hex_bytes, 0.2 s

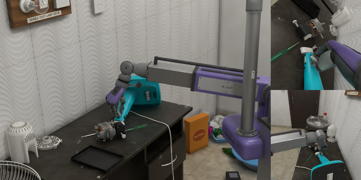R -119 829 1817, 9 96 27, -77 24 -59, 7, tips 17 36 121, 23 60 122, 9 57 123, -8 28 68, -17 30 59. Camera 898, -2 37 93, 100 5 0

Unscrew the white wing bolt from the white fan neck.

7FC7FF7F47C374933FFFF7F28097FC8008008008008008008018057E67FD80E7FA
